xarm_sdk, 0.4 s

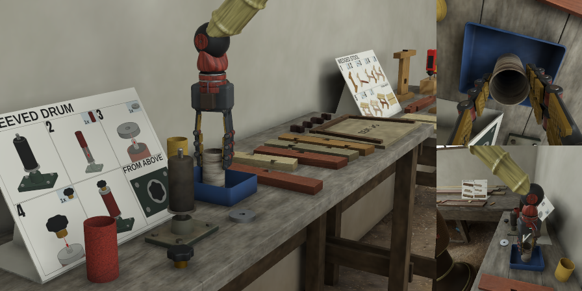R 768 56 89, 0 0 -100, -91 -41 0, 52. Camera -155 1088 475, 64 -73 -25, -75 -66 -1
arm.set_servo_cartesian([767.5, 56.5, 88.9, 180.0, 0.1, -65.7])
arm.set_gripper_position(336)

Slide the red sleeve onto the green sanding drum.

arm.set_servo_cartesian([767.6, 56.6, 85.9, 180.1, 0.2, -65.7])
arm.set_gripper_position(505)
